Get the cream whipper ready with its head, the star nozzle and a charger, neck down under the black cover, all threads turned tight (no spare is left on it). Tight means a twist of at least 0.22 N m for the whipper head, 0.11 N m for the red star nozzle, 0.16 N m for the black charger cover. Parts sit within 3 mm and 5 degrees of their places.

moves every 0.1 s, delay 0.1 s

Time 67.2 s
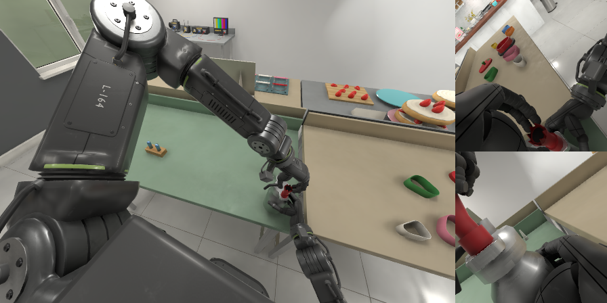C548 R546632309432520571572499569066t513501604i518579605m504579605r490580603l478577591e575625189 L545602301498600500400498506026t513481604i520443605m506443604r492466547l481466543e461521324 E527548

L501498502501436498500
L502497501501429498500i500501500e544502494
L502498500501431499500t500495500i499500500m500503501r500501508l501501507e557486481
L501499498501439500500e559473470
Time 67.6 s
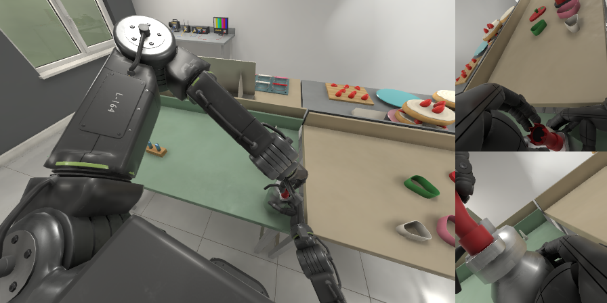C548 R546632309432520571572499569066t513501604i518579605m504579605r490580603l478577591e575625189 L545602301500600498423499437026t513482604i520443605m506442604r492466547l482466543e472524323 E527548

L500500499502454500500t500495500i500499500m500504501e548472468
L499500499t500498500i500501500m499501500
L499500500501493500500t502484495i499508498m499506497r500499499l500500499
L498500500500510501500t505468486i498516495m499514493r500500498l500500498
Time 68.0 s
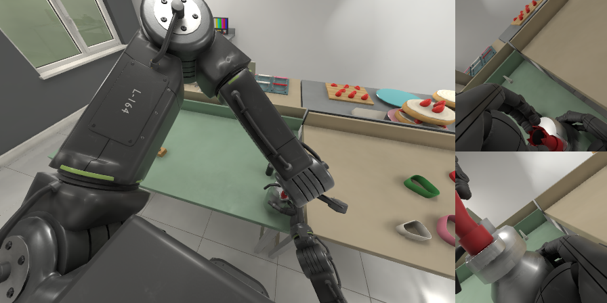C548 R546632309432520571572499569066t513501604i518579605m504579605r490580603l478577591e575625189 L545602301501600500462500408022t512478605i520443605m505445605r492467555l482467550e484517316 E527548

L499500500500524501500t506461479i498519493m499518490r500500497
Rl499497501 L499500500500538500500t506460476i498519492m499519490l501500498e465510519
L499500501500548500500r500500498l501500498
L499500501500554500500t506460475i496521491m501519490r500500498
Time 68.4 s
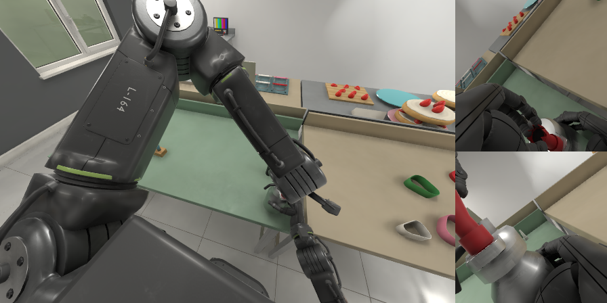C548 R546632309432520571572499570066t513501604i518579605m504579605r490580603l478576591e575625189 L545602301500600500436500423014t513474604i521447604m505448604r492466552l483467547e474519321 E527548

L499501500500555500500t505462478i495519492m498518491r500500498l500500498
L499501500499552500500t505465482i495516494m499516493r500500498l500500498e470496503
L499501500499548500500t504470486i495512495m499513494r500500498e482489497
L499501500499544500500t503475489i497511496m498511495r500499498l500499498e491489495
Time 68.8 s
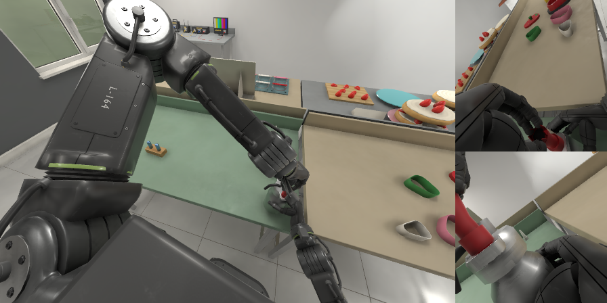C548 R546632309432520571572499570066t513500604i518579605m504579605r490580603l478576591e575625189 L545602301500600500403500475014t512474604i522448604m507447604r492467550l482467545e463518322 E527548

L499501500500541500500t502480493i496508497m498509497e492503502
L500501502500539500500t502483494m500508497
L500501501500540500500t502480493i498511497m500510497r499499499l500499499
L500501501499542500500t501478491i498512496m500510496
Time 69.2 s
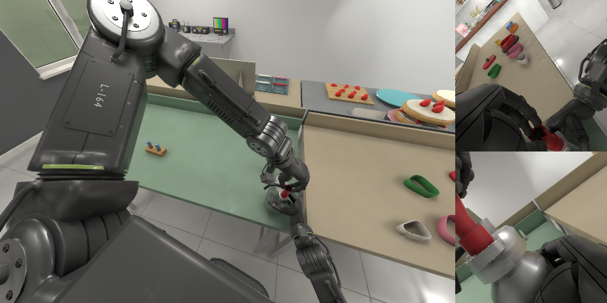C548 R546632309432520571572499569066t513500604i518579605m504579605r490580603l478576591e575625189 L545601302499600501403499523015t513474604i520446605m504448604r492466548l482466543e460524325 E527548

L499501501498544499500t501474489i498514495m500511495
L499501501498545500500r500499499
L500501500499543500500t499474488e515538507
Rt498550487l500497501 L500501499499532500500
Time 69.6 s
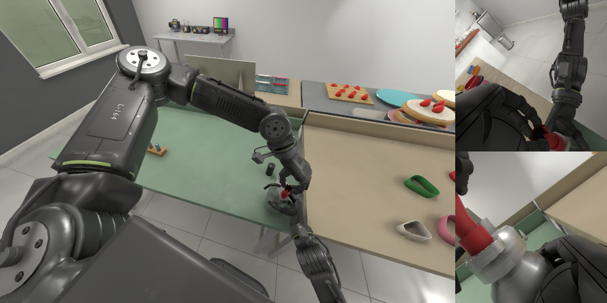C548 R546632309432520571572499569066t514500604i518579605m504579605r490580603l478576591e575625189 L545601302500600500427500568014t517473604i520445605m504449604r491465547l482465543e460542331 E527548

Lt496475489i497516495r500499500
L499501499500507500500
hold
Lt496477490i498517494m501508496
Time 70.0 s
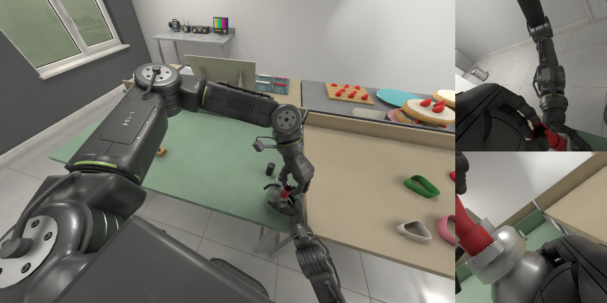C548 R546632309432520571572499569066t513500604i518579605m504579606r490580603l478576591e574625189 L545601302500600500443500582013t516473604i519444605m504450604r492464547l482465543e462545331 E527548

L499501499500500500500t496482493i499514496m501507497
L499501499500496500500t498493498i500505499m501502499
L498501498500491500500t500501500i500499500m500499500
L498501498500480500500t500501500m500498500e489487499
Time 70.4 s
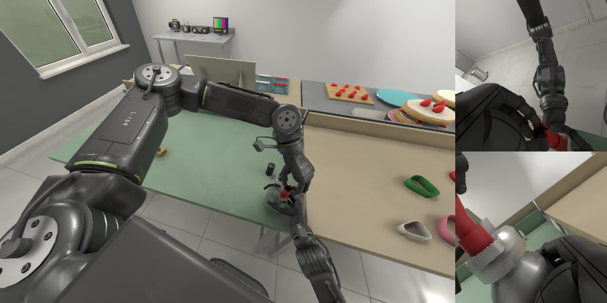C548 R546632309432520571572499569066t513500604i518579605m504579606r490580603l478576591e574625189 L545601302500600500441500580014t515474604i520444605m504450604r492464547l482465543e461544331 E527548

L499501498500469500500t500501500i499498500m499498500
L499501499500460500500t501501500i500497500m500497500e489461492
L499501499500455500500t498495499i500502499m502500500r500503508l500502507
L500500499500456500500t500477492i499512497m501509497r500502507l500502506
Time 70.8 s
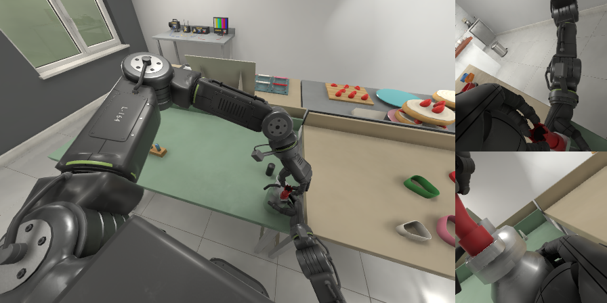C548 R546632309432520571572499569066t513500604i518579605m504579606r490580603l478576591e575625189 L545602302499600500415499553020t515476604i519441605m503447604r492464547l482465543e458533328 E527548

L500499499499461499500t503463481i498521493m500518492r500501503l500501503e513446477
L499498498499474499500t507458474i498522491m499521488r500500498l501499498
L499499499i497522491m501517490
L500500499500497500500t509463476i495524490m502511494r500500498
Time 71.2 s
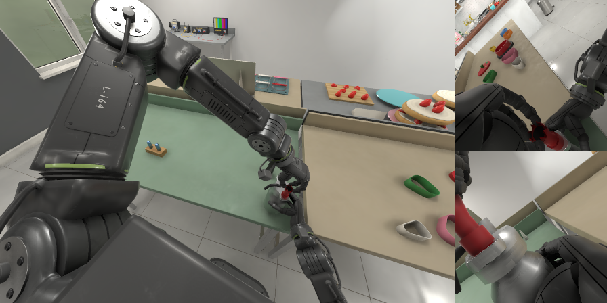C548 R546632309432520571572499570066t513500604i518578605m504579606r490580603l478576591e575625189 L545602302500600500401500515009t511470603i522444605m503454602r492466551l482466546e461518323 E527548

L500500499500502500500t507467481i495521492m501510495r500500498l500500498
L500501498500511501500t506472485i495518494m499508496r500500498e496515508
L500501498500522501500t503478490i491514495m498504498r500500498l500500498
L499501499500530501500t502485494i495511497m499500500r500499498
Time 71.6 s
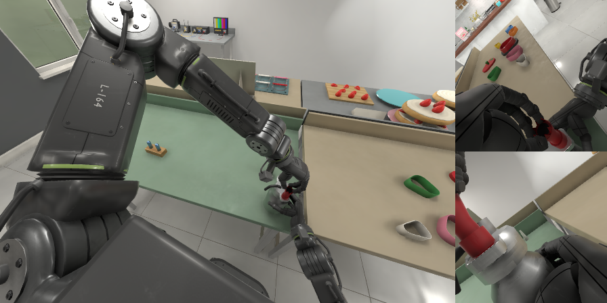C548 R546632308432520571572499569066t513500604i518578605m504579606r490580603l478576591e575625189 L545602302500600500402500520009t515471603i522443605m505455602r492466549l482466544e460522325 E527548

L499501500499534501500t503490497i497509498m501496502l500499499
L499501499499535500500t501493498i498508499m501494503
L500500498499536500500t499493498i499509498m501493503r499499499
L500500497499536500500t498490497i499512497
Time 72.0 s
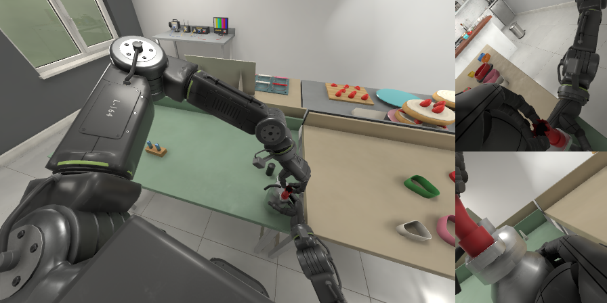C548 R546632308432520571572499569066t513500604i518578605m504579606r490580603l478576591e575625188 L545602302500600501417500555011t518472604i519441606m505456602r492465548l482465543e458538330 E527548

L500501497499534500500t498487496i499515496m500495502e515526504
L499501497499525500500t500482493i499516495m500502499r500499500
Lt500479491i499516495m500504498
L498501498t499479491m500505498
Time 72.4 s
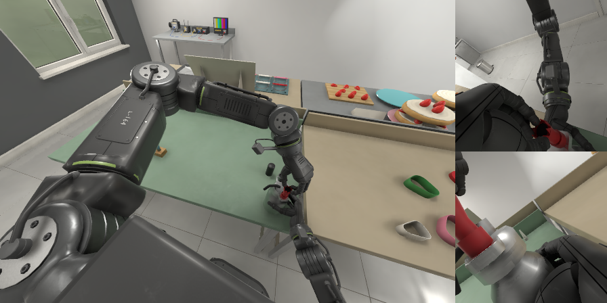C548 R545632308432520571572499569066t513500604i518578605m504579606r490580603l478576591e574625189 L546602302501600501441500580011t518472604i518443605m505453603r491464547l482465543e462545331 E527548

L498501498499502501500m500504499
Lt498479491i500517495
Rt500550487
Lt498484494i500513496m500502499
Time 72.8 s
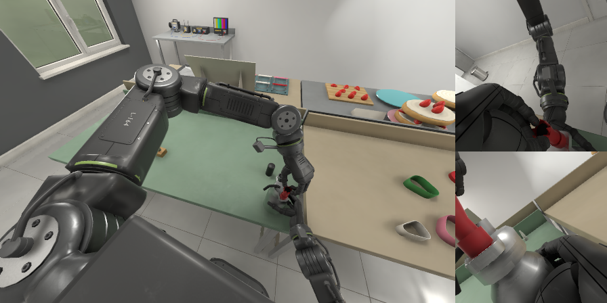C548 R546632308432520571572499569066t513500604i519578605m504579606r490580603l478576591e574625189 L546602302500600500442500582010t517471604i518443605m505454603r491464547l482465543e462545331 E527548

L498503498499497500500t499494498i500505499m500501500
L497504498499491500500t501500500i499499500m500499500
L497504498499479500500t500501500i499498500m500498500
L497504498499468501500t500501500i499498500m500497501e486478497
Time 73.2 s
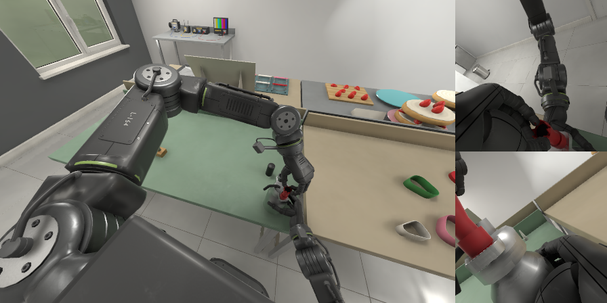C548 R546632309432520571572499569066t513500604i519578605m504579606r490580603l478576591e574625189 L546602302500600500437500578013t518473604i518442605m505454603r491464547l482465543e460544331 E527548

L498504498499458500500t500501500i500497500m500496501e488461492
L498503498500454500500t496501500i503502500m501496503r500502508l501502507e499443484
L498503498499455500500i503505500e507441480
L498501498499461500500e510455482
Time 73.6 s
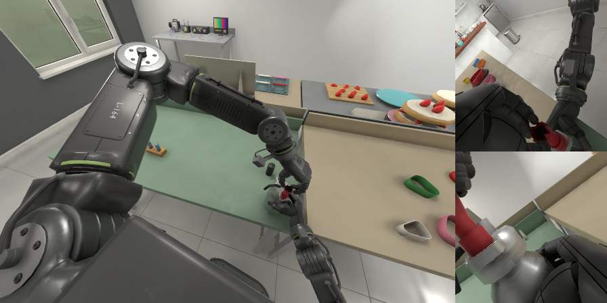C548 R546632309432520571572499569066t513500604i518578605m504579606r490580603l478576591e575625189 L546602302500600501408499539019t514477605i519441605m505450603r492465551l482467546e459527327 E527548

L498500498499473500500i500506500m500498501l500500502
Li500501500m500501500
L499500499499496500500t503483495i499508497m499509496r500500499l500500499
L499500499500502500500t505467485i497516493m499517491r500500497l500500498
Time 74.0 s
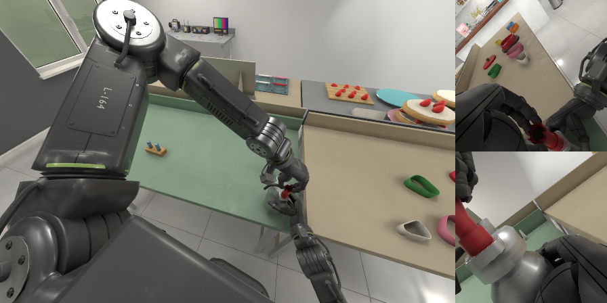C548 R546632309432520571572499569066t513500604i518578605m504579606r490580603l478576591e575625189 L545602302500600500401500511018t512477604i520444606m505448605r491466555l482467550e461521324 E527548

L500500500500512500500t507458475i497522490m499522487l501500498e495511506
L500499499500523500500t507460476l501500498
L500498499499531500500r500500498l501499498
L499498498499535499500t505465480m500510495r500500498
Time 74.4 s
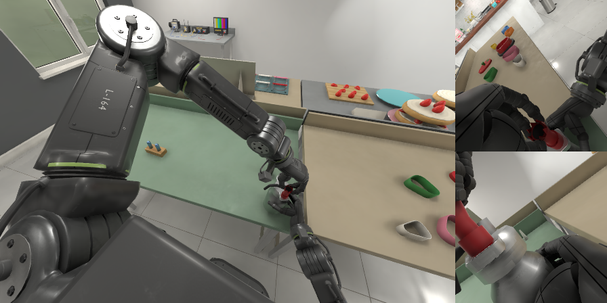C548 R546632308432520571572499569066t513500604i518578605m504579606r490580603l478576591e575625189 L545603302499600500403499526004t513470603i528446605m504461599r492466552l483467548e459527327 E527548

L500498498499536499500t504473486i489515495m500499502r500500498l500500498
L501498499499537499500t502481492i489512497m500496504r500500498l500500498
L501498498499537500500t500489496i490510498m501492505r500500498
L502498498499535500500t498496498i493511497m501491505r500499498l500500498e517524503
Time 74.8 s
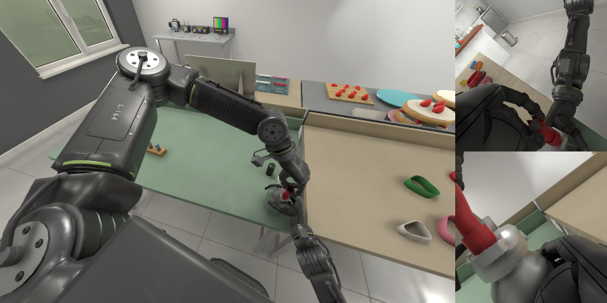C548 R546632308432520571572499569066t514500604i518579605m504579606r490580603l478576591e575625188 L545603302500600500422500563002t515466602i525440606m504464598r492466550l482467545e459542331 E527548

L501499498500526499500t496500500i495511498m501490505r500499498l500499498
Rr500494500l501497501 Lt495502500i497511498m501488506
Lt496504501m501486507r500499499
L500499497500502500500t499502501i496512498m501487507r500499500l500500501
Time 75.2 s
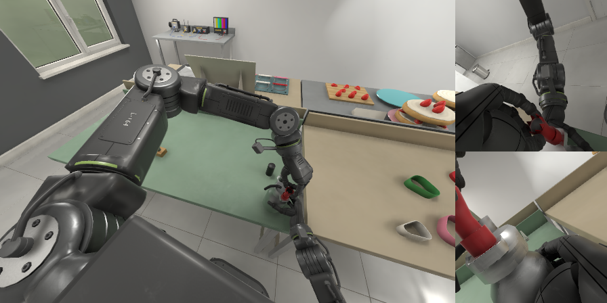C548 R545632308432519571572498569066t514500604i519578605m505579606r491580603l479576591e574625188 L545603302500600500442500581004t514467603i523437607m504465598r492465548l482466543e462546331 E527548

Lt500499500i496512498m501489506r500500501
Lt501494498i497512497m501492504
Lt501496498i498509498m500494503r500500499l500499500
L499498498500496500500t500499499i499503499m500498501r500500499l500500499
